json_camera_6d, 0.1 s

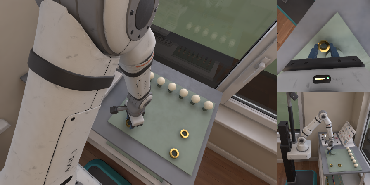R -39 141 670, -19 58 79, -33 -80 50, 39. Base. Camera 671, 8 -56 -82
{"arm": {"position": [-0.039, 0.141, 0.670], "rotation": [-0.923, 0.165, -0.347, -0.332, -0.799, 0.502], "gripper": 0.039}, "base": [0.000, 0.000, 0.000]}

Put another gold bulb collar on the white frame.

{"arm": {"position": [-0.046, 0.103, 0.651], "rotation": [-0.923, 0.167, -0.347, -0.334, -0.797, 0.503], "gripper": 0.029}, "base": [0.000, 0.000, 0.000]}
